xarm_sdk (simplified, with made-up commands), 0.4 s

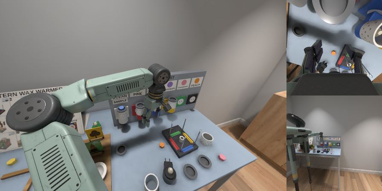R 584 -185 140, 9 3 -100, 41 -91 1, 72. Base. Camera 242 -28 500, 82 -27 -51, -31 -95 0
arm.set_servo_cartesian([584.1, -185.2, 140.0, 179.6, -5.3, 23.9])
arm.set_gripper_position(508)
base.move(0.0, 0.0, 0.0)

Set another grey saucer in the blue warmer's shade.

arm.set_servo_cartesian([562.3, -111.7, 104.6, 179.8, -3.8, 46.2])
base.move(-0.1, 0.0, 0.0)
